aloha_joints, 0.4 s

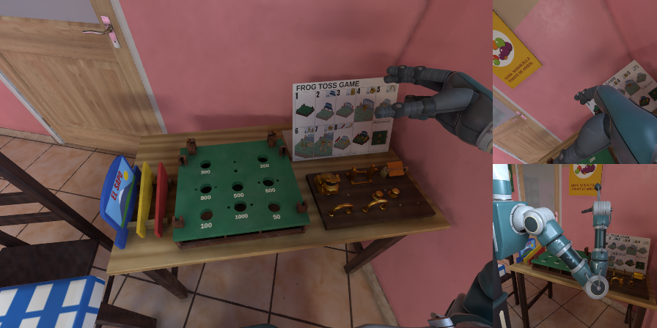R joints 3 41 50 140 74 -78 81, 412 -290 471, 59 77 -25, 80 -60 4, 96, tips 15 -12 123, 23 106 124, 6 106 125, -10 40 69, -21 39 64. Torso joints 713. Base. Head -8 50. Camera 128 -16 670, 64 -9 -77, -14 -99 0
[0.053, 0.719, 0.880, 2.444, 1.296, -1.355, 1.412, 1.00, 0.015, -0.012, 0.123, 0.023, 0.106, 0.124, 0.006, 0.106, 0.125, -0.010, 0.040, 0.069, -0.021, 0.039, 0.064, 0.713, 0.000, 0.000, 0.000, -0.139, 0.872]

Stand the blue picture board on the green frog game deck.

[0.071, 0.705, 0.848, 2.429, 1.290, -1.352, 1.388, 1.00, 0.015, -0.012, 0.123, 0.023, 0.106, 0.124, 0.005, 0.106, 0.125, -0.010, 0.040, 0.066, -0.021, 0.038, 0.060, 0.714, 0.000, 0.000, 0.000, -0.140, 0.872]
